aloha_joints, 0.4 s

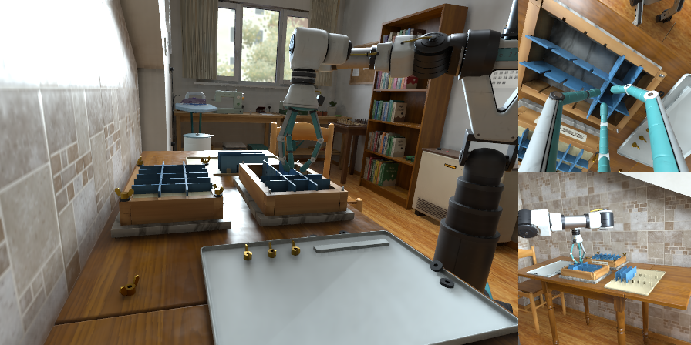R joints 50 89 -48 126 85 -87 -7, 444 -462 109, 3 -2 -100, 72 70 1, 27, tips 0 -15 199, 20 9 201, -20 10 201. Torso joints 274. Base. Camera 1143 -177 288, -85 -47 -26, -49 87 5
[0.881, 1.548, -0.833, 2.196, 1.487, -1.521, -0.126, 0.15, 0.000, -0.015, 0.199, 0.020, 0.009, 0.201, -0.020, 0.010, 0.201, 0.274, 0.000, 0.000, 0.000]

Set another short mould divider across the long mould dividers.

[0.884, 1.548, -0.829, 2.196, 1.492, -1.527, -0.127, 0.10, 0.000, -0.015, 0.199, 0.013, 0.007, 0.200, -0.013, 0.007, 0.200, 0.274, 0.000, 0.000, 0.000]
